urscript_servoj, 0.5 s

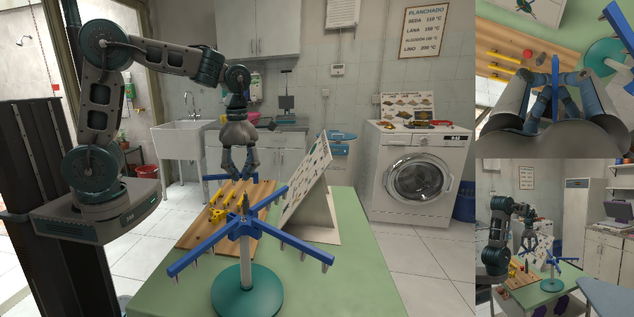R joints 37 -70 9 103 -1 67 150, 495 96 219, 1 1 -100, -45 -89 -1, 17, tips 0 -17 156, 19 0 156, 0 19 156, -17 0 156. Torso joints 594. Base. Camera 676 -520 471, -28 91 -30, 96 28 -5
servoj([0.6459, -1.2149, 0.1640, 1.8021, -0.0112, 1.1620, 2.6126])
rq_move(229)
set_thumb([0.000, -0.017, 0.156])
set_index([0.019, 0.000, 0.156])
set_middle([0.000, 0.019, 0.156])
set_ring([-0.017, 0.000, 0.156])
set_torso([0.594])
set_base([0.000, 0.000, 0.0000])

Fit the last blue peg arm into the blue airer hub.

servoj([0.8712, -1.1872, 0.0898, 1.7765, 0.0056, 1.2772, 2.8051])
rq_move(252)
set_thumb([0.000, -0.005, 0.150])
set_index([0.001, 0.000, 0.147])
set_middle([0.000, 0.001, 0.147])
set_ring([0.001, 0.000, 0.147])
set_torso([0.595])
set_base([0.000, 0.000, -0.0003])
